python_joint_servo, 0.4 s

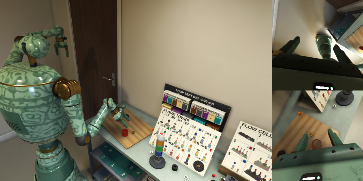R joints -8 15 13 127 21 -121 -80, 323 -476 151, 21 -63 -75, -95 -31 0, 64. L joints 130 37 -111 71 160 -126 76, 518 286 507, 0 0 -100, 0 -100 0, 110. Torso joints 420. Base. Camera -561 -900 943, 82 34 -46, 40 -91 4
right.servo_j([-0.138, 0.260, 0.229, 2.209, 0.373, -2.118, -1.402])
right.gripper.move(0.064)
left.servo_j([2.265, 0.650, -1.939, 1.242, 2.795, -2.196, 1.318])
left.gripper.move(0.110)
torso.move(0.420)
base.move(0.000, 0.000, 0.000)

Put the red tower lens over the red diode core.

right.servo_j([-0.131, 0.235, 0.076, 2.038, 0.206, -1.991, -1.278])
right.gripper.move(0.065)
